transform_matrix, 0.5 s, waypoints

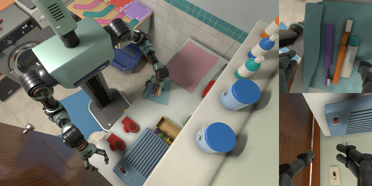R 510 -259 1094, 77 0 -64, 0 100 0, 45, tips 0 -32 145, 12 31 146, -12 30 146. L 303 340 890, -11 -6 -99, 84 53 -12, 122, tips 0 70 146, 12 -69 147, -12 -69 147. Base. Camera 611 -73 2033, -28 24 -93, 64 77 0
right matrix: -0.644 0.000 0.765 0.510 -0.001 1.000 0.000 -0.259 -0.765 0.000 -0.644 1.094; gripper: 0.045; thumb: 0.000 -0.032 0.145; index: 0.012 0.031 0.146; middle: -0.012 0.030 0.146
left matrix: -0.537 0.837 -0.105 0.303 0.843 0.534 -0.065 0.340 0.002 -0.123 -0.992 0.890; gripper: 0.122; thumb: 0.000 0.070 0.146; index: 0.012 -0.069 0.147; middle: -0.012 -0.069 0.147
base: 0.000 0.000 0.000

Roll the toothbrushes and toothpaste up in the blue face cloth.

right matrix: -0.644 0.000 0.765 0.510 0.000 1.000 0.001 -0.260 -0.765 0.000 -0.644 1.094; gripper: 0.046; index: 0.012 0.031 0.147; middle: -0.012 0.031 0.146
left matrix: -0.538 0.840 -0.063 0.297 0.843 0.537 -0.037 0.335 0.003 -0.073 -0.997 0.886; gripper: 0.109; thumb: 0.000 0.062 0.148; index: 0.012 -0.062 0.148; middle: -0.012 -0.063 0.149
base: -0.001 0.000 0.000
